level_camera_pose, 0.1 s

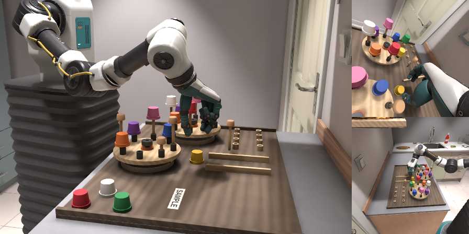R 53 254 823, -1 100 1, 79 0 62, 40, tips 15 19 124, 23 74 125, 6 74 125, -10 40 66, -21 39 60. Base. Camera 350, 0 26 96, 100 0 0
R513564456499600501579500562040t500500500i500500500m500500500r500500500l500500500 B500500500

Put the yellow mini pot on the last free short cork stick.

R514569456500600500579500562040l500501499
